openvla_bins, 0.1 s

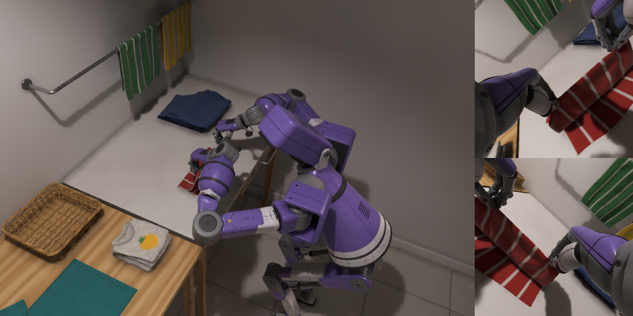R -72 -71 1663, -23 65 73, -95 -31 -2, 0, tips 15 47 121, 20 57 126, 4 54 124, -13 49 122. L -152 42 1537, -22 65 73, 76 58 -29, 0, tips 17 -47 120, 16 -59 125, 4 -54 123, -12 -52 122. Base. Camera 2032, 5 -72 -69

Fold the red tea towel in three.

132 133 130 129 127 128 0 128 128 128 128 128 128 128 128 128 128 128 128 132 133 130 128 128 128 0 128 128 128 128 128 128 128 128 128 128 128 128 128 128 128
